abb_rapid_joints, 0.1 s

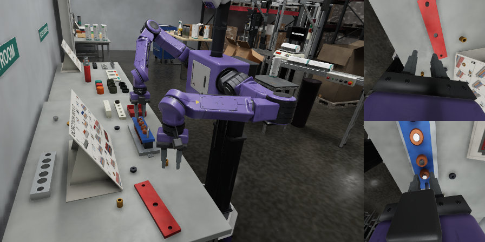R joints 127 17 48 111 -44 -64 -2, 427 -52 111, 1 1 -100, 100 0 1, 27. L joints 147 85 35 104 -49 -111 -59, 440 462 168, -1 0 -100, 92 -39 -1, 36. Torso joints 781. Base. Camera 677 1049 635, -37 -82 -44, -92 37 8
T_ROB_R: MoveAbsJ [126.8,17.3,48.3,110.7,-44.3,-63.6,-1.9], vmax, fine, tool0;
T_ROB_R: g_MoveTo 26.7;
T_ROB_L: MoveAbsJ [147.4,84.9,34.8,104.4,-48.9,-111.3,-59.5], vmax, fine, tool0;
T_ROB_L: g_MoveTo 35.8;
Set_torso [781.4];
Set_base [0.0,0.0,0.0];

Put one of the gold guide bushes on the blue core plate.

T_ROB_R: MoveAbsJ [131.2,20.3,49.4,111.9,-39.2,-68.0,-3.2], vmax, fine, tool0;
T_ROB_L: MoveAbsJ [136.6,68.1,34.2,92.7,-46.5,-93.7,-57.9], vmax, fine, tool0;
Set_base [-0.1,0.0,0.0];
